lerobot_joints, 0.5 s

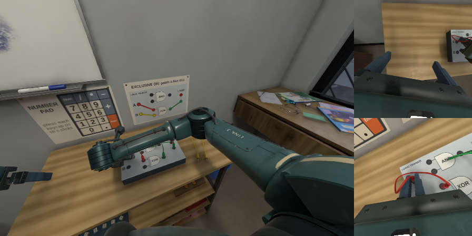R joints 79 2 -97 91 38 -93 106, 510 44 859, 65 -15 -75, -24 -97 -2, 10. L joints 114 81 -111 129 -102 65 -144, 431 296 961, 48 -13 -87, -27 -96 0, 110. Torso joints 344. Base. Camera 110 -34 1289, 75 -32 -58, -39 -92 0
{"right_j1.pos": 78.9, "right_j2.pos": 2.5, "right_j3.pos": -97.1, "right_j4.pos": 90.7, "right_j5.pos": 38.3, "right_j6.pos": -92.7, "right_j7.pos": 105.9, "right_grip.pos": 9, "left_j1.pos": 114.5, "left_j2.pos": 80.7, "left_j3.pos": -111.4, "left_j4.pos": 129.3, "left_j5.pos": -102.4, "left_j6.pos": 65.1, "left_j7.pos": -143.8, "left_grip.pos": 100, "t1.pos": 344.2, "forward.pos": 0.0, "left.pos": 0.0, "turn_left.pos": 0.0}

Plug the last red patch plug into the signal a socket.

{"right_j1.pos": 76.8, "right_j2.pos": 1.9, "right_j3.pos": -99.5, "right_j4.pos": 88.4, "right_j5.pos": 36.7, "right_j6.pos": -89.7, "right_j7.pos": 107.1, "right_grip.pos": 0, "left_j1.pos": 114.2, "left_j2.pos": 80.4, "left_j3.pos": -111.6, "left_j4.pos": 128.8, "left_j5.pos": -102.5, "left_j6.pos": 64.7, "left_j7.pos": -143.9, "left_grip.pos": 100, "t1.pos": 345.2, "forward.pos": -0.1, "left.pos": 0.0, "turn_left.pos": 0.0}
